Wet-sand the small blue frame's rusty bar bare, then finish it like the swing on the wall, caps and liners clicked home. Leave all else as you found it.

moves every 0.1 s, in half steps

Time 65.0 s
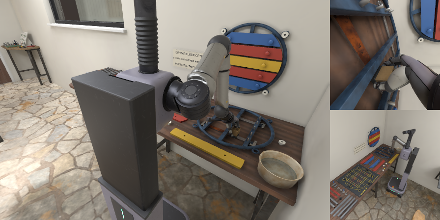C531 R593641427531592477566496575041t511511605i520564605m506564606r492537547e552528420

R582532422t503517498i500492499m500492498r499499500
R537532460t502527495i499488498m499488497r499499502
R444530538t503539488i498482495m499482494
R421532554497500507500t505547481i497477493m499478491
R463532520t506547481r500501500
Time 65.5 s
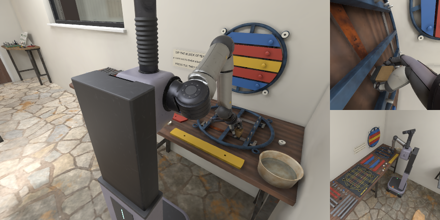C531 R595641426531592477566496575040t510511604i520563605m506564605r492536548e552529420

R531532461t507546482m499478492
R580532421t507543484i498479494m498480492
R537530460t505536489i498483496m498483495
R446530537t503528494i498488498m499488497e461514530
R423532554t502522496i498491499m499490498e458512535
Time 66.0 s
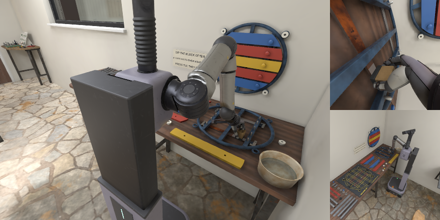C531 R599641422532592476566496575040t511511605i520563605m505564606r492536547e556529417

R463530522t503518497i499492499m500492498e509512502
R531530461t503515498i499493499m500493498e571516459
R582532422t503514499i500493499e601518433
R537532460t502521497i499490498m500490497r499500501
R444530538t503533492i498485497m499485496r499500502
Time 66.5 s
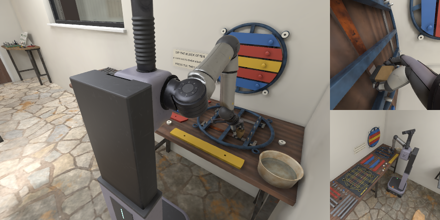C531 R600641422532592477565496576041t512510605i520563606m506563605r492536546e561528414

R421532554t505545483i497478494m499479492
R463532522t506547481i498477493m499478491r499500501
R533532461t507545482m499478491r499500499
R505502503500500500500 B500500500
hold
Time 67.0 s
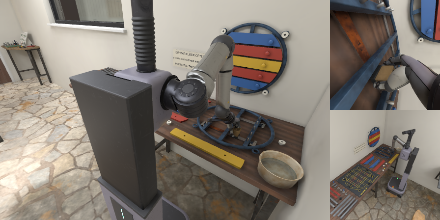C531 R595641425532592476565496576039t511511605i521563605m506564605r492536547e557528417

hold
hold
R493502507
Rt506540486i497481495m499481493
R507506493498500502500t505533491i498485496m499485495r500501499
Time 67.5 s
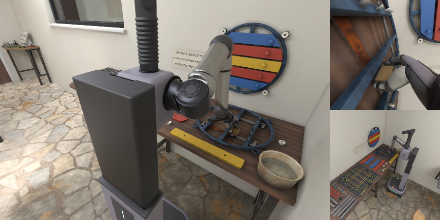C531 R594641427533592477566495575039t510511605i521563605m506564605r491536547e554528418

R532516465495500507500t504524495i498489498m499489497r500501498
R533526459494498509500t503518497i499493499m499492498r500500499
R476526505t501515498i499494499m499494499
R429528543495500507500t500513499r500499501
R454528525t501517498i499493499m499493498r500499502
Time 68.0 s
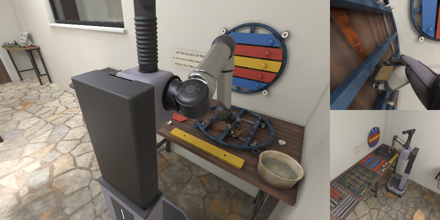C531 R595641426531592476566497575041t511510605i520563605m506564606r492536547e554528418

R510526480t503527495i499488498m499488497
R514500497500500500500t505539488i498481496m499482494
Rt505542486i498479495m499480493
Rt505542485r499501500
hold
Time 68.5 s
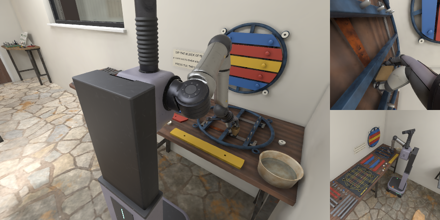C531 R594641428531592476566497575040t511511605i520563606m505563606r492536547e552528419

R498502502
R510506488498500500500t504535489i498483495m500483494r500500499
R540516453496500503500t503527494i498487497m500487496
R535522450495500505500t502520497i499491498m500491498
R474522503t501516498i499493499m500493498
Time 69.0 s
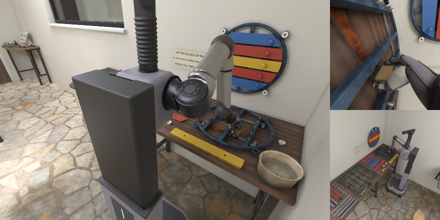C531 R597641425532592476566497575041t512510605i520563606m505564606r492536547e556528417

R432522540t501514498i499494499m500494498
R459522520r500500501
R517522474497498505500t502522496i499490498m499490497r499499501
R575522428t503534491i499484496m499484495r499499502
R571522435t505546482i498477493m499478491r499500501
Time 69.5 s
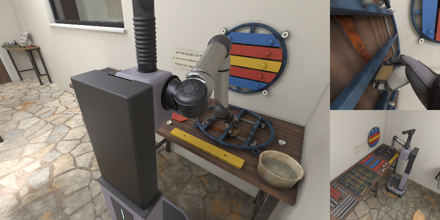C531 R595641425532591475565498576041t512510605i520563605m505564605r492535547e555528418

R483522507t505547481i497477493m499478491e492512512
R420522557r500501500e432512548
R441522540t505544483i497478494m499479492e462512532
R503522485t505539487i498481495m500481494e525516491
R570522433t504531492i499485497m500485496e584514449
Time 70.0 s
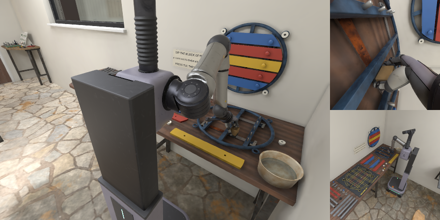C531 R593641427532592476566497575040t512511605i520564605m505564605r492536547e553528419

R567522436t502524495i499488498m500489497r499501499e571514457
R482522510t501519497i499491499m500491498e485512515
R420522559497502505500t500516498i499493499m500493499e443510542
R441522540t500514498m500494499e478510521
R505522485t501519498i500492499m500492498r499499501
